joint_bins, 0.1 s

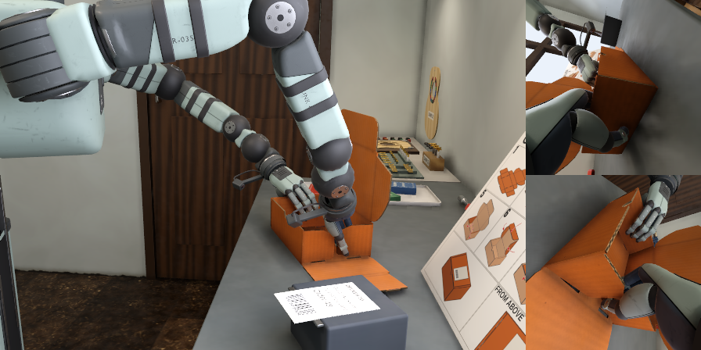R joints 107 8 12 88 -22 3 -86, 552 -81 16, 31 -6 -95, 23 97 1, 0, tips 11 34 104, 16 43 105, 3 44 104, -10 43 101. L joints 72 48 76 92 8 -11 -142, 533 103 27, 45 -24 -86, -4 96 -29, 22, tips 14 -28 102, 18 -62 105, 4 -62 105, -10 -74 102. Torso joints 725. Base. Camera 166 -906 390, 26 94 -25, 97 -26 1

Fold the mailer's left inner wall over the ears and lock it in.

128 128 128 128 128 128 128 0 128 128 128 128 128 128 128 128 128 128 128 128 126 128 128 128 125 128 127 17 128 126 127 128 129 128 128 129 128 128 129 128 128 128 128 128
